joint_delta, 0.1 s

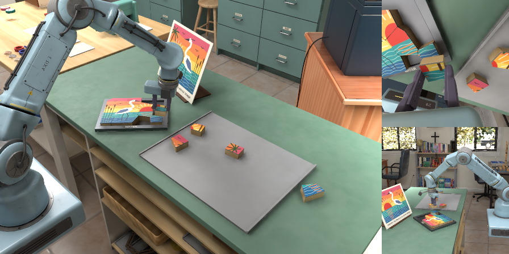R joints -18 45 -31 93 14 64 101, 602 -3 85, -6 8 -99, 57 -82 -10, 36. Torso joints 463. Base. Camera -91 -781 754, 58 56 -59, 69 -73 -1

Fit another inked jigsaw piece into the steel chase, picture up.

R492528527435475538472490 B500500500
